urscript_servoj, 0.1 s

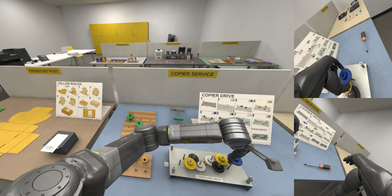R joints -31 63 45 131 57 -52 22, 406 -414 221, 42 2 -91, 91 4 42, 96, tips 15 -12 123, 21 106 124, 4 106 125, -13 107 122, -28 104 102. L joints 64 8 -61 91 37 -83 37, 512 -77 137, -1 0 -100, -87 50 1, 28, tips 15 -17 124, 15 -75 125, 6 -45 63, -11 -43 56, -22 -42 50. Torso joints 295. Base. Head 38 30. Camera 82 52 609, 66 53 -52, 62 -79 -3
servoj([-0.5369, 1.0974, 0.7781, 2.2887, 0.9886, -0.9106, 0.3901]) # right
rq_move(0) # right
set_thumb([0.015, -0.012, 0.123]) # right
set_index([0.021, 0.106, 0.124]) # right
set_middle([0.004, 0.106, 0.125]) # right
set_ring([-0.013, 0.107, 0.122]) # right
set_little([-0.028, 0.104, 0.102]) # right
servoj([1.1176, 0.1376, -1.0650, 1.5817, 0.6532, -1.4439, 0.6404]) # left
rq_move(181) # left
set_thumb([0.015, -0.017, 0.124]) # left
set_index([0.015, -0.075, 0.125]) # left
set_middle([0.006, -0.045, 0.063]) # left
set_ring([-0.011, -0.043, 0.056]) # left
set_little([-0.022, -0.042, 0.050]) # left
set_torso([0.295])
set_base([0.000, 0.000, 0.0000])
set_head([0.6630, 0.5223])

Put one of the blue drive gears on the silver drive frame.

servoj([1.1096, 0.1396, -1.0684, 1.5816, 0.6466, -1.4340, 0.6409]) # left
rq_move(222) # left
set_thumb([0.016, -0.033, 0.122]) # left
set_index([0.017, -0.058, 0.122]) # left
set_ring([-0.011, -0.043, 0.055]) # left
set_little([-0.021, -0.041, 0.051]) # left
